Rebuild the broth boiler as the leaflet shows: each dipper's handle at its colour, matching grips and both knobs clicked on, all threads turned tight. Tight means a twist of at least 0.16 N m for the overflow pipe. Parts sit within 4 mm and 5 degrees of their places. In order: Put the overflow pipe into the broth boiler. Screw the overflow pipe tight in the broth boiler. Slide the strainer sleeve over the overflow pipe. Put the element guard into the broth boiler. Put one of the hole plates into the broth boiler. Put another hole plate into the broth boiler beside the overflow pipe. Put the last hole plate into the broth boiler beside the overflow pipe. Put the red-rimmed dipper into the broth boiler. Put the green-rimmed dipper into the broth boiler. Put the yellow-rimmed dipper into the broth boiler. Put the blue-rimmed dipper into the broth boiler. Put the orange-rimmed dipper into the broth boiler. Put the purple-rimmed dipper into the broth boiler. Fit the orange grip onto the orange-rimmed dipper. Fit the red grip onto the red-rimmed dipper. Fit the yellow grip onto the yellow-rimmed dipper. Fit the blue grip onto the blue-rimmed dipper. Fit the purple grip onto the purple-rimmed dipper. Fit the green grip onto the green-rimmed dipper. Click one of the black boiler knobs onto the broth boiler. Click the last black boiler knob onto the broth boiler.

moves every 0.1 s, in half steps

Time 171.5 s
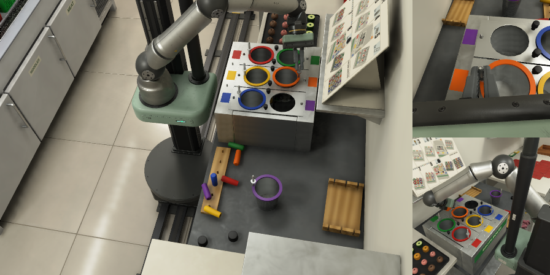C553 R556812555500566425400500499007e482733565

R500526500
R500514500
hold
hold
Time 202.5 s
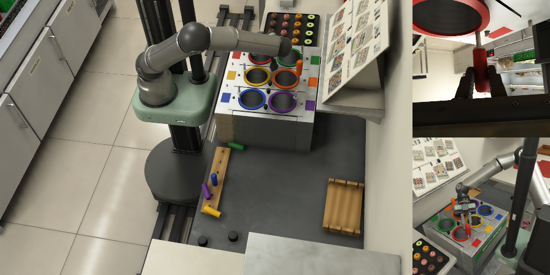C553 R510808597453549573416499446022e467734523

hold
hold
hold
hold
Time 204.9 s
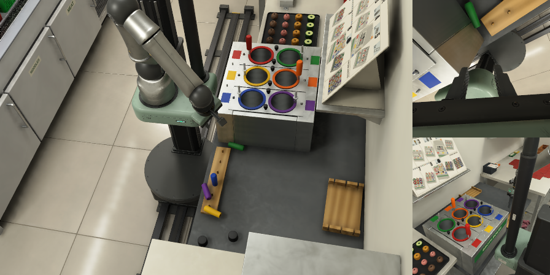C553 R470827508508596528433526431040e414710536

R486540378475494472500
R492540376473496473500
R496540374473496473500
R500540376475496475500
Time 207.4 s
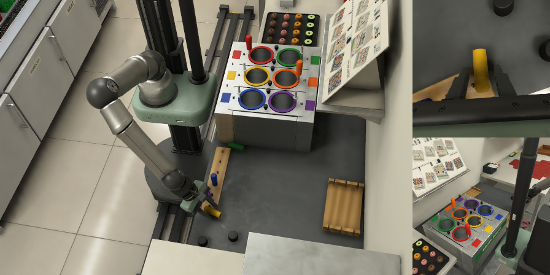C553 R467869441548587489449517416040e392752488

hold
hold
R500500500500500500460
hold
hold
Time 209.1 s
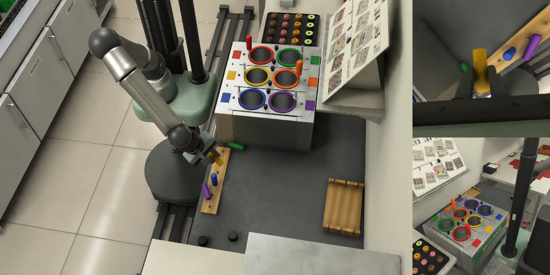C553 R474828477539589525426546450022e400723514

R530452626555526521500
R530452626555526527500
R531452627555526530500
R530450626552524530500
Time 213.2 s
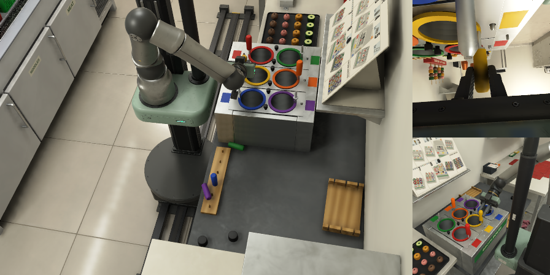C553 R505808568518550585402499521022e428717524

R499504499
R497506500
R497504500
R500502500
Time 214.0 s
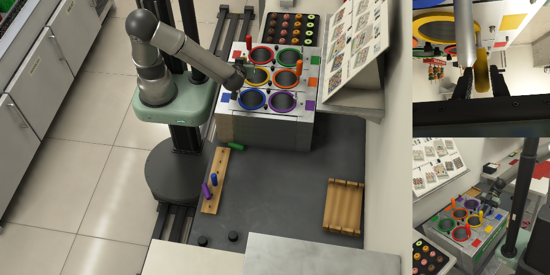C553 R505809568518549585402500521042e428717522

hold
hold
R500496500
R500472500
R499448496
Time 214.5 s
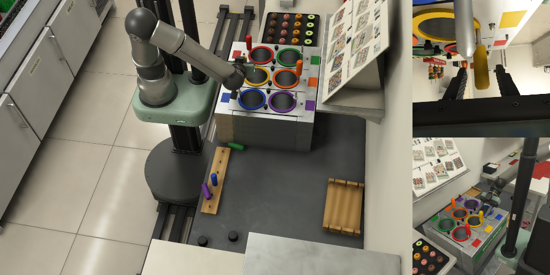C553 R505806568518549585402500521046e427716525

R494442483497500500500
R487452462496500501500
R477484429489500503500
R470518400479500504500e483502492
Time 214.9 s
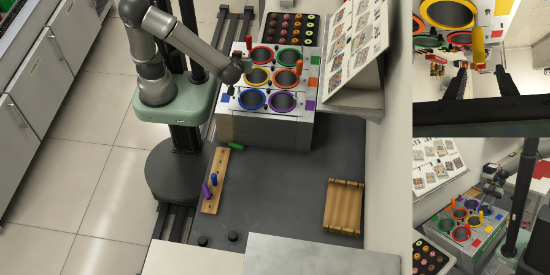C553 R502797559518554582402500522046e423711535

R468534385473500507500
R466538384470500507500
R465538385465500507500
R462538383462500507500
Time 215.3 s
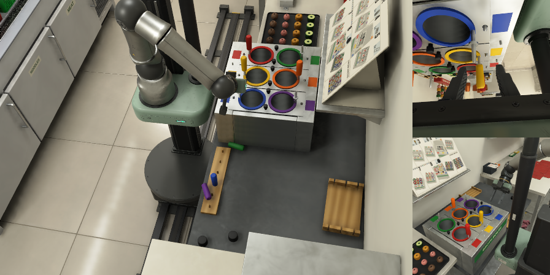C553 R494805534515572568402500522046e420712532

R460536384460500508500
R460536384460500508500
R458536384460498508500
R456536383460498508500
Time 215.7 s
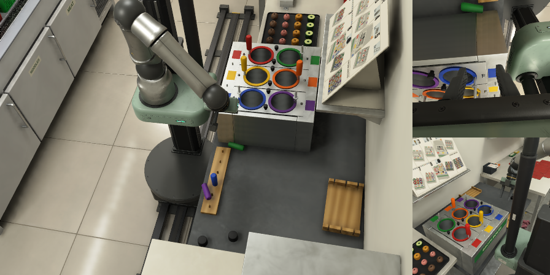C553 R485812509510589545402500522046e419712531

R455536384460500508500
R453540388460500508500
R458554395463500508500
R463568404467500507500
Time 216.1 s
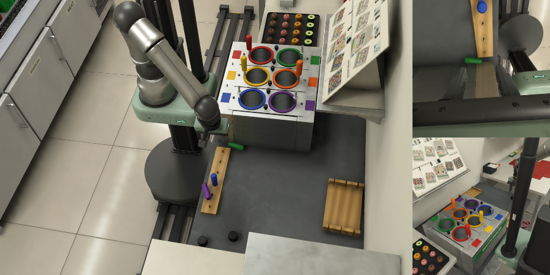C553 R475822484504598519402500522046e419714527

R472582424470500507500e506524455
R479588448475500506500e511526455
R490584470483498503500e518524459
R497574486
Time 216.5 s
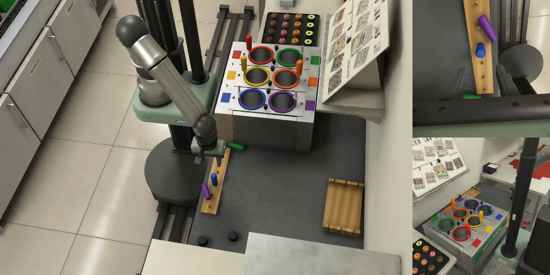C553 R470839472500600502402500522046e421720517

R499558496497500500500
R499540499
R501520501
hold
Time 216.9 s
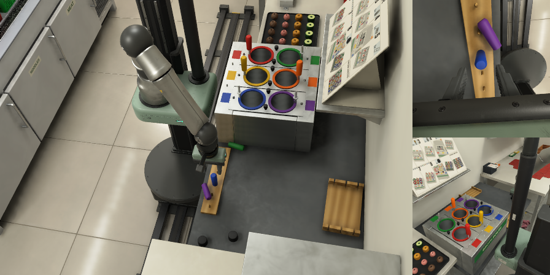C553 R469849471500600501402500522046e424723512

hold
R500500500
R500504500
R500526500
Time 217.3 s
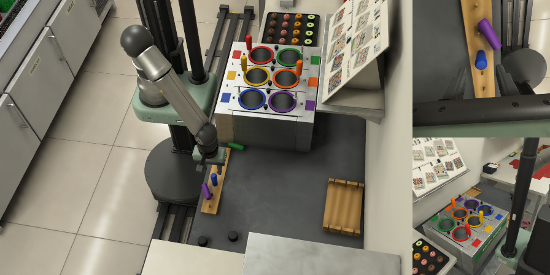C553 R469849471500600500402500522046e424723512

R501548501
R501554501
R500546500
R500538500
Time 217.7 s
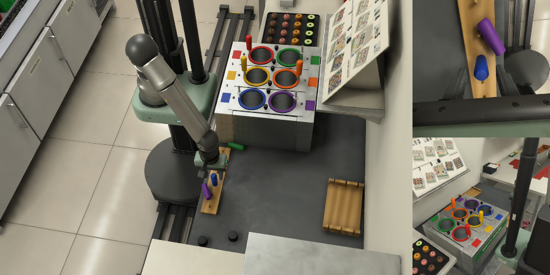C553 R469859471500600500402500522046e428728506

R500528500
R500514500
hold
hold
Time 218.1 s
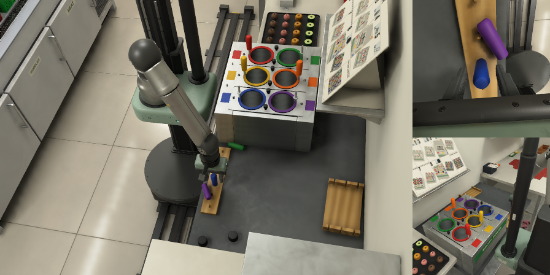C553 R469863471500600500402500521046e429730504

R500500500500500500460
R500500500500500500460
R500500500500500500469
hold
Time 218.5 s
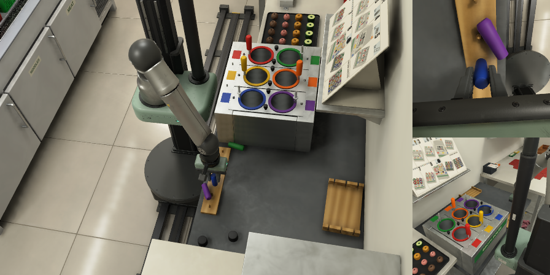C553 R469863471500600500402500521023e429730504

R500496500
R500478500
R500454500
R500424503
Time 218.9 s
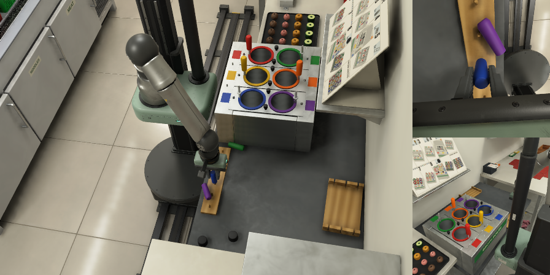C553 R469856471500600500402500521023e428728507

R503404508
R508390520
R514386534500500500500
R521392552
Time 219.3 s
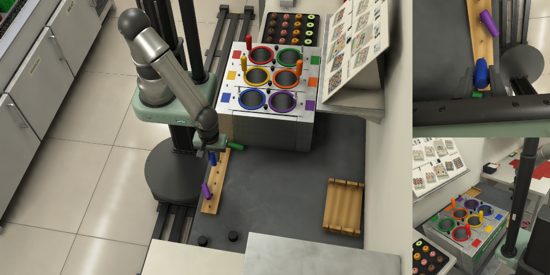C553 R472832477500600500402500522023e423716523

R527404566
R534416579
R540426591
R542438599
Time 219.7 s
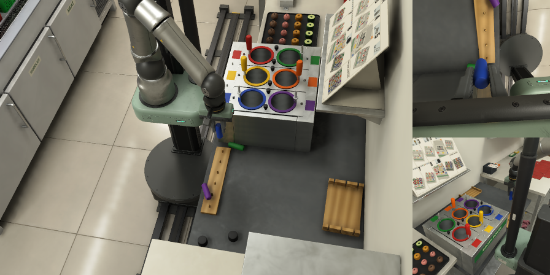C553 R480814495500600500402500522023e422708544

R544446603
R545450602503500500500
R544450603
R544450603
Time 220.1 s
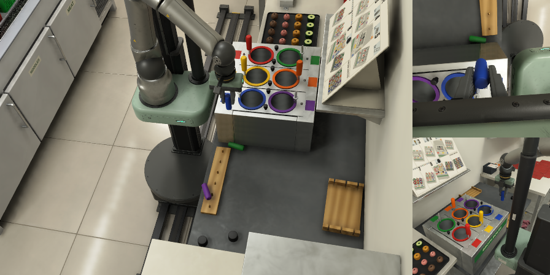C553 R489803518500600500402500521023e422706562

R542452599
R538458586
R531468571
R521492547
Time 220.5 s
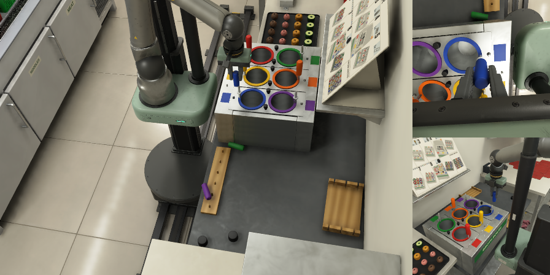C553 R497795536500600500402500521023e420706572

R513512527
R506514511
hold
hold
hold
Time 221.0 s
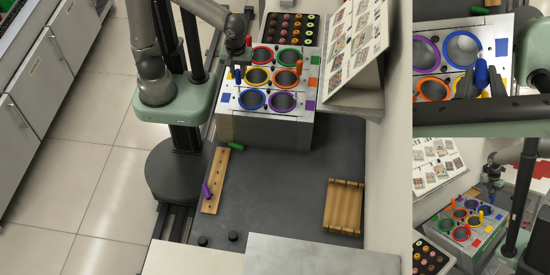C553 R498797538500600501402500521023e421706571

R500512500
R500524500
R500528500
R500526500
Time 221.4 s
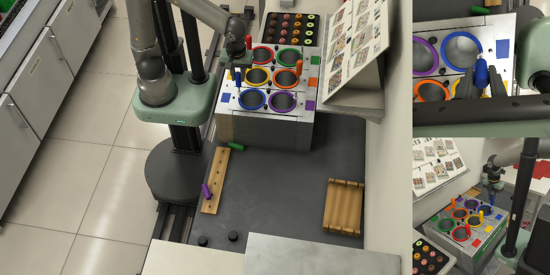C553 R498801538500600501402500522023e421706569

R500528500
R500532500
R500530500
R500524500
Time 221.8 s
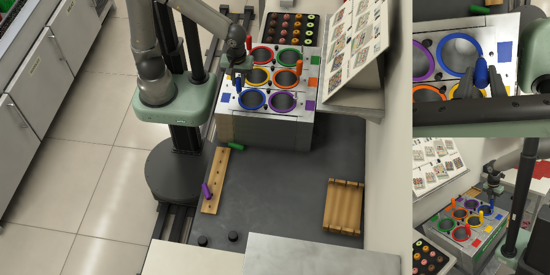C553 R498807538500600501402500522023e423706564

R500520500
R500520500
R500522500
R500526500501500499500
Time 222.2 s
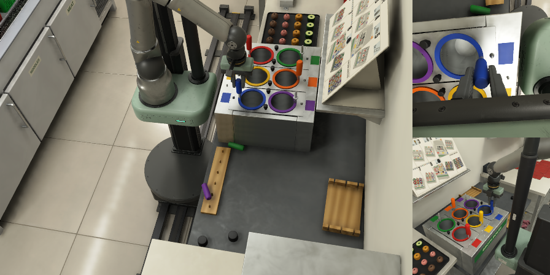C553 R498809538500600501402500521023e424706562

R500528500
R500526500
R500514500
R500500500
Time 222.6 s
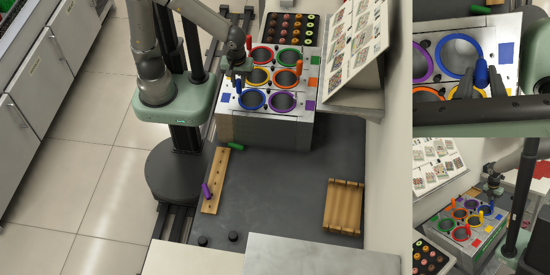C553 R498809538501600501402500521023e423706563

R500496500
R500492500
hold
hold
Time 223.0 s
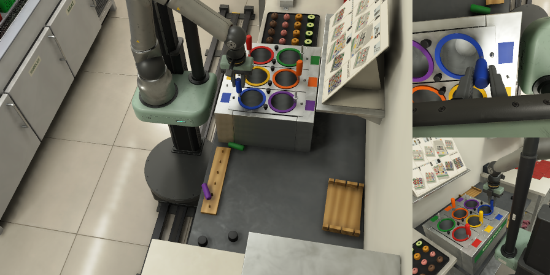C553 R498808538501600501402500521023e423706564

hold
R500504500
R500508500499500501500
hold
